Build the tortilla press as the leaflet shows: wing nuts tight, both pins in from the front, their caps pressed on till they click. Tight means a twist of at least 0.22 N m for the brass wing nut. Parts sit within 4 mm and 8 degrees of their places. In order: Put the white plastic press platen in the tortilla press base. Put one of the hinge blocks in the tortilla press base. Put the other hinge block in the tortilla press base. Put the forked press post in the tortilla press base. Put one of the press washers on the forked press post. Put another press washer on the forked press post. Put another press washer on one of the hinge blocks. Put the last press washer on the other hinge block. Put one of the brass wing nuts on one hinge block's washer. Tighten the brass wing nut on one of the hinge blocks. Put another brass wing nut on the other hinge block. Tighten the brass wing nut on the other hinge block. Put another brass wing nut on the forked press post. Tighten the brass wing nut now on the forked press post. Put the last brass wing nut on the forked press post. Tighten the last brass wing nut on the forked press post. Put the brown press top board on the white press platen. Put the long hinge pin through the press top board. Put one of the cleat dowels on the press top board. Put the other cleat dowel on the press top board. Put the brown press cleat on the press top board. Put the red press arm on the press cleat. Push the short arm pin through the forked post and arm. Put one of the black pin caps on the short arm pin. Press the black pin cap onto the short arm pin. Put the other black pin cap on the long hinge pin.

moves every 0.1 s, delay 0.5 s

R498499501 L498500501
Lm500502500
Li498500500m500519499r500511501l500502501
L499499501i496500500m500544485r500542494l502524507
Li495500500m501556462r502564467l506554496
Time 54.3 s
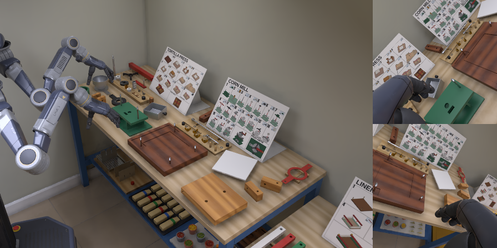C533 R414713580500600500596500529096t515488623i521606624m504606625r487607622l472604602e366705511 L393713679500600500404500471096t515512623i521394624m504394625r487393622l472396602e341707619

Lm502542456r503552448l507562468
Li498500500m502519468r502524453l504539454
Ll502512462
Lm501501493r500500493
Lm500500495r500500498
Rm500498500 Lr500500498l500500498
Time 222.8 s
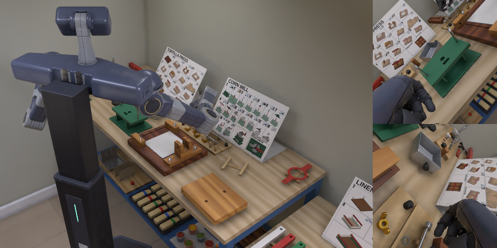C533 R518772691516597516437498578007t517531607i518562608m506543574r490540566l478539560e521713588 L359740688500600500408500462009t518470607i518436608m507456574r490460566l479461560e326734621

R494532500500505500500
R496527500500504500500
R498519499
R499510499
hold
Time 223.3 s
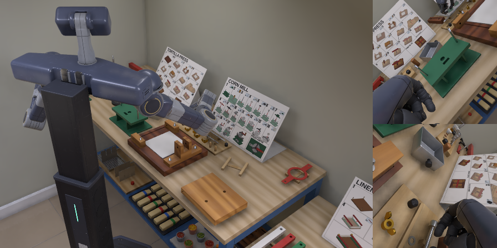C533 R517780691517597515441498581007t517531607i518562608m506543574r490540566l478539560e519716589 L359740688500600500408500462009t518470607i518436608m507456574r490460566l479461560e326734621

hold
hold
Ri499501500
hold
hold
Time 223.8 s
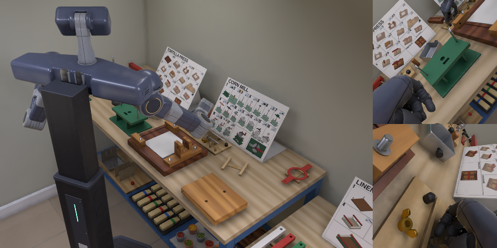C533 R516789692517597514444498583007t517531607i518562608m506543574r490540566l478539560e515720590 L359740688500600500408500462009t518470607i518436608m507456574r490460566l479461560e326734621

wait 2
Rt500505500i500496500
hold
R500500498i500495500
Ri500495500
Rt500499499i500498499
Rt501501498i501497498m500500497r500500497l501501498
hold
R500500499t501504498i501496499m500500497r500500497l501501497
Rm500500497r500500497l501500497
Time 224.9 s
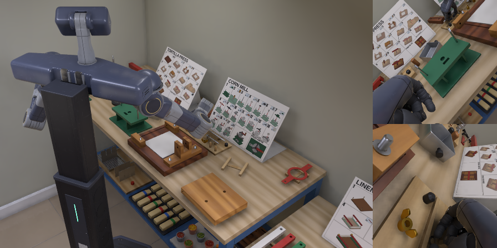C533 R516789692517597514444498583002t517535607i518560608m506543574r490540566l478539560e515720590 L359740688500600500408500462009t518470607i518436608m507456574r490460566l479461560e326734621

Rm500500497
Rm500500497r500500497l500500498
R500499499m500500497r500500497l500500498
R500496499
R500491499m500500497r500501498l500501498
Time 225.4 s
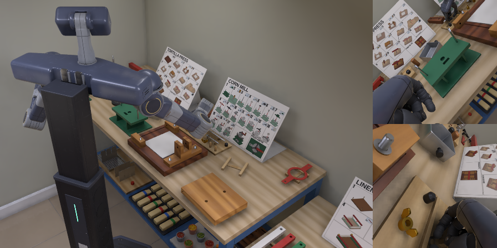C533 R516789692517597514444498583002t518534606i519559608m506543571r490540562l479540556e515720590 L359740688500600500408500462009t518470607i518436608m507456574r490460566l479461560e326734621

R500486499
R496479496501498500500t500502500i500498499m500501498
R488470490500494500500t499500502i499498501m500500509r500499508l500499507
R489478491500494500500t499502502i500497502r500499508
R496492496t499503501i500497501
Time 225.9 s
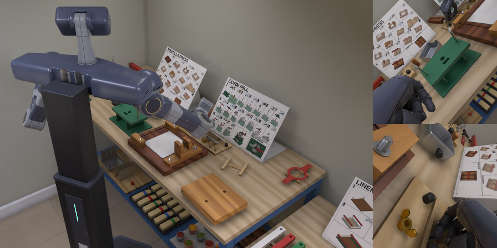C533 R516788692517597514444498583000t518537605i519556607m506543566r490540559l479540553e516720590 L359740688500600500408500462009t518470607i518436608m507456574r490460566l479461560e326734621

Rt500504500
R500500499t500504500
R507499492499501501500t500502500i500500499
R517499483498502502500t500496500i499505500
R528499475497504504500t500491500i499509500
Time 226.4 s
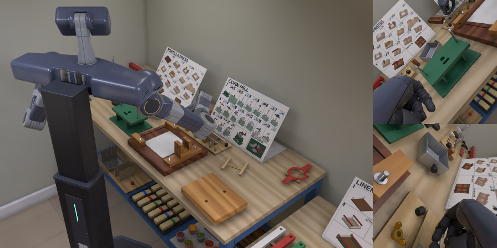C533 R512778689517597516439498579000t517539607i519553608m506543573r490540565l478539559e519718586 L359740688500600500408500462009t518470607i518436608m507456574r490460566l479461560e326734621

R535500468497505506500t500491501i499509500
R538500465496505506500t500494500e507498480
R538500465496506506500e508496482
R538500466496506506500e506496485
R537502466496505507500e505496489
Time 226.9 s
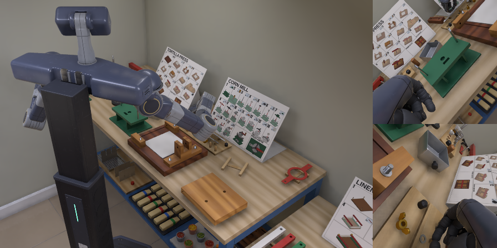C533 R519778683514598512442498581000t517537607i518557608m506544574r490540566l478539560e520719581 L359740688500600500408500462009t518470607i518436608m507456574r490460566l479461560e326734621

R532501471497504506500
R524501478497503504500
R514501487498502502500
R505500495
hold
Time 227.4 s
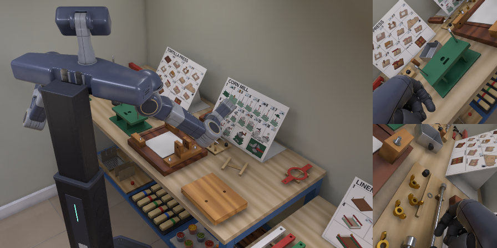C533 R539778664503600505451497587007t517532607i518563608m506544574r490540566l478539560e523718571 L359740688500600500408500462009t518470607i518436608m507456574r490460566l479461560e326734621

hold
hold
hold
B500500502
B500500513
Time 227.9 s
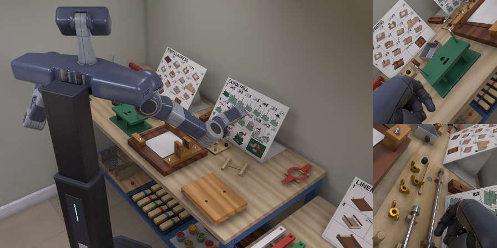C533 R546779658499600502454497588007t517532607i518563608m506544574r490540566l478539560e524717569 L359740688500600500408500462009t518470607i518436608m507456574r490460566l479461560e326734621

B500500530
B499500547
B499501557
B499501561
B499501558
B499500549
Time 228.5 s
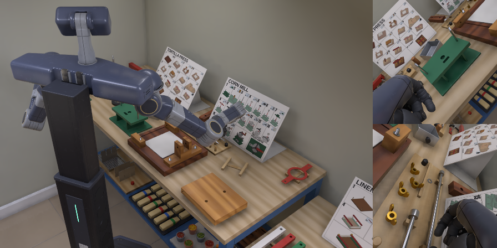C533 R542779664499600502450497586007t517532607i518563608m506544574r490540566l478539560e524717575 L354740686500600500409500458009t518470607i518436608m507456574r490460566l479461560e323734618

B500500533
B500500515
hold
hold
hold
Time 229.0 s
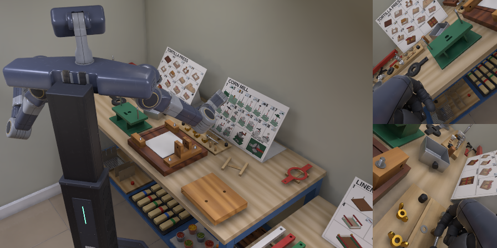C533 R517779690499600502433498574007t517532607i518563608m506544574r490540566l478539560e518717598 L328740672500600500420500440009t518470607i518436608m507456574r490460566l479461560e313734598

hold
hold
R500511497
R502522495500501500500
R501524496
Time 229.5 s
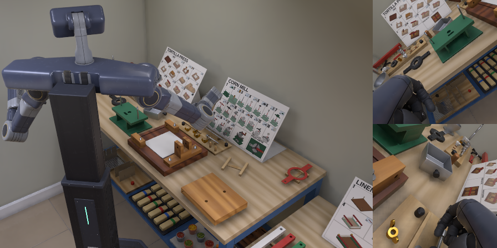C533 R514779692498600502431498572007t517532607i518563608m506544574r490540566l478539560e517717601 L326740670500600500422500438009t518470607i518436608m507456574r490460566l479461560e312734596

R501519498
R500511498
hold
hold
hold
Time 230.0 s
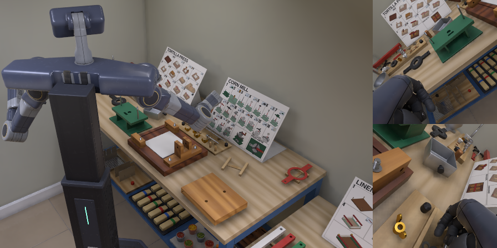C533 R515786691498600502431498573007t517532607i518563608m506544574r490540566l478539560e515719602 L326740670500600500422500438009t518470607i518436608m507456574r490460566l479461560e312734596

R500500499
hold
R500501499
hold
hold
R500500499t500505500i500495500
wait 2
Rt500498500i500499500
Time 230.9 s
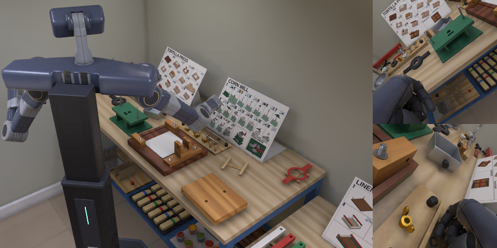C533 R515789691498600502431498573007t517532606i518563608m506544574r490540566l478539560e514720603 L326740669500600500422500438009t518470607i518436608m507456574r490460566l479461560e312734596

R500500499t501500498i501497498m500500499r500500499l501500499
Rt501502498i501496498m500500497r500500497l501500497
Ri501496498
Rt500504499m500500497r500500497
Rm500500497r500500497l500500498
Rm500500497l500500498
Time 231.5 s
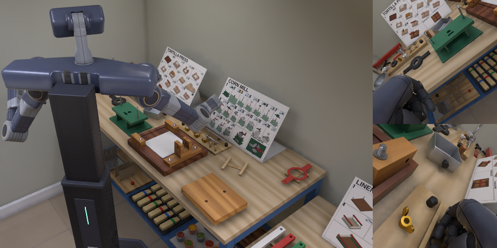C533 R515789691498600502431498573003t517534607i518560608m506543574r490540566l478539560e514720603 L326740670500600500422500438009t518470607i518436608m507456574r490460566l479461560e312734596

Rm500500497r500500497l500500498
R500498499m500500497l500501498
R500495499
R500491499m500501498r500501498l500501498
R499487499
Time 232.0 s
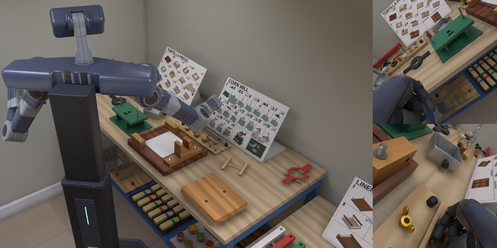C533 R515789691498600502431498573003t517534606i519559608m506544569r490540562l479539556e514720603 L326740670500600500422500438009t518470607i518436608m507456574r490460566l479461560e312734596

R495479496500498500500
R488469490500493500500m500500499r499502499
R479466483500488500500
R470469477500486500500e509496484
R464475473499485500500
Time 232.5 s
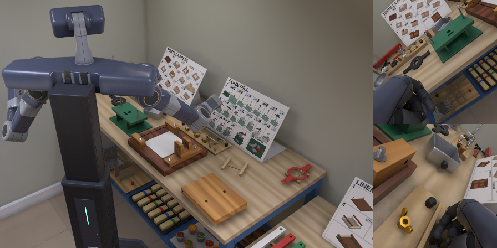C533 R515787691498600502431498573003t517534607i519559608m506544566r490540558l479541553e515720601 L326740670500600500422500438009t518470607i518436608m507456574r490460566l479461560e312734596

R461480472499484500500
R459485471499484500500
R459488470499485500500
R459490469499485500500e499504489
R459492469500485500500e499504491
